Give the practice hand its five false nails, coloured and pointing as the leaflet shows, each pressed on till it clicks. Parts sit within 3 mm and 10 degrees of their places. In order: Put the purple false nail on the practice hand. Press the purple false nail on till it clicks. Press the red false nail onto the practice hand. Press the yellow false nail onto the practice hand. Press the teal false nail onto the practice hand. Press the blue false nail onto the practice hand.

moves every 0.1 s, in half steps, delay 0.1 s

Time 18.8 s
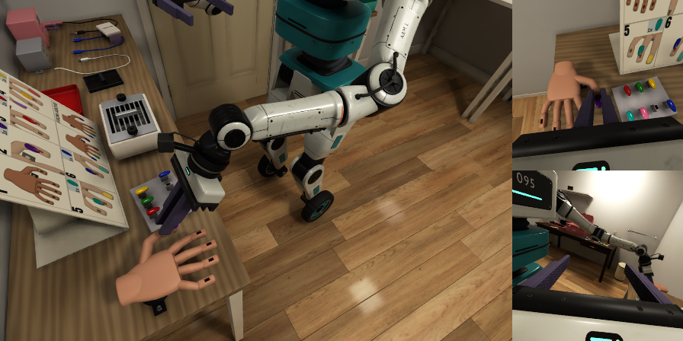C551 R475574436574513434434491425128e462599537 L455632316446580472454500589015e560578363

L502504502
L502502502
hold
hold
L500494500
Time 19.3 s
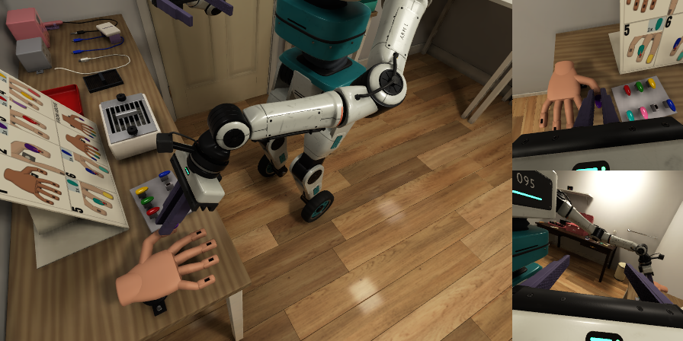C551 R475574436574512434434491425128e462599537 L455632316447580472454500589015e560577363

L502486502
L509480505
L519476509
L530482512
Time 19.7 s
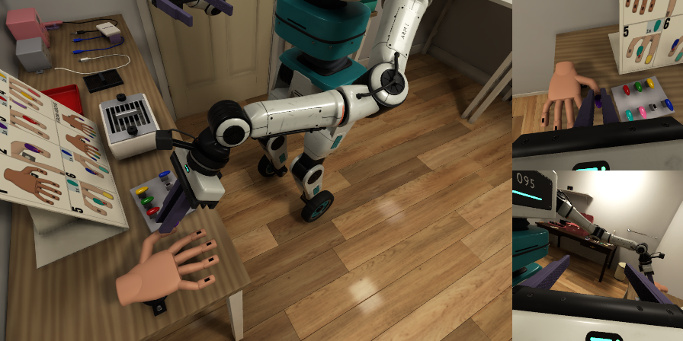C551 R474574436574512434434491425128e462599537 L456629317447580473454500589015e563577361

L532490516
L528492514
L522494511
L513496506
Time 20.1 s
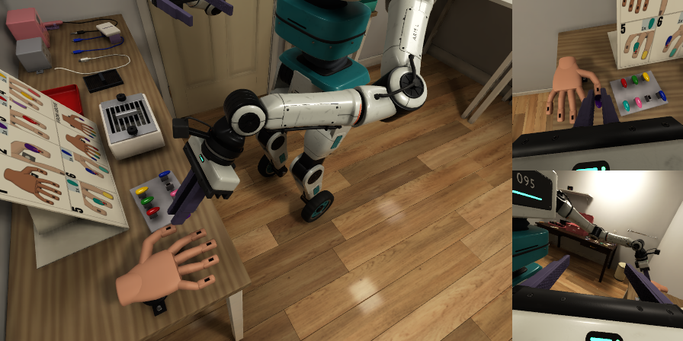C551 R475574436574512434434491425128e462599537 L463626320447580472454500589015e571577359

hold
hold
hold
hold
L485502492
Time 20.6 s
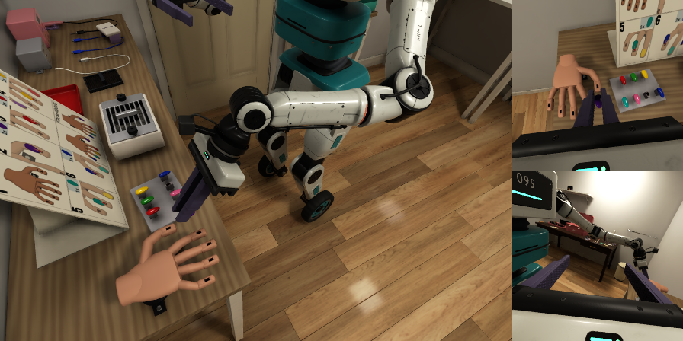C551 R475574436574512434434491425128e462599537 L464626321447580473454500589015e571577359

L472506486
L465510482
L463512483
L472514486
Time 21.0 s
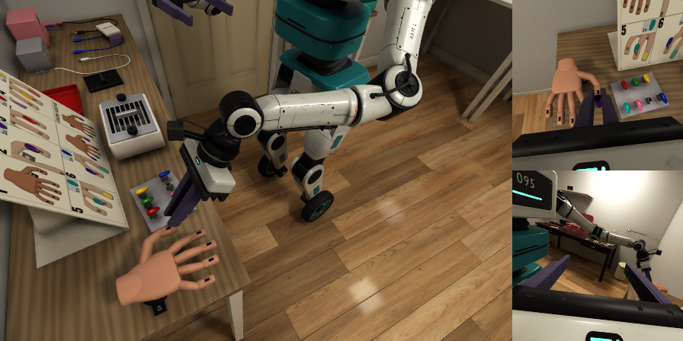C551 R475574436574513434434491425128e462599537 L458628318447581473454500589015e563576361

L483514490
L493512495
L498512498
L498514500
